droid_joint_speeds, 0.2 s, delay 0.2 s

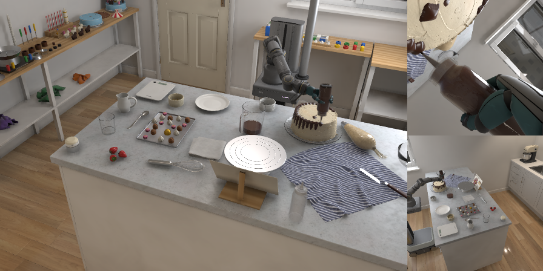R joints 2 48 37 72 -99 -44 -26, 602 379 242, 77 64 -5, -64 77 0, 27, tips 13 20 103, 17 64 104, 4 55 104. Torso joints 577. Base. Camera 2326 477 1162, -76 -32 -57, -39 92 1

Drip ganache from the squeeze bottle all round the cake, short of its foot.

[-0.11, -0.02, 0.07, 0.07, 0.11, 0.17, -0.11, 0.82, -0.001, -0.014, 0.001, 0.002, 0.015, 0.000, 0.000, 0.005, 0.000, 0.000, 0.000, 0.000, 0.00]
